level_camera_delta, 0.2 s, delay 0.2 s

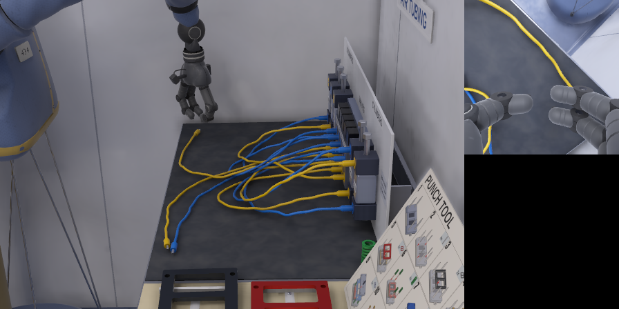R -117 729 1937, 4 100 2, -60 0 80, 20, tips 0 -22 159, 15 20 160, -15 20 160. Base. Camera 821, -1 40 92, 100 3 0

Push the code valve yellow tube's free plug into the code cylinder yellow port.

R493505524500466499501t500501499i500500500m500500500
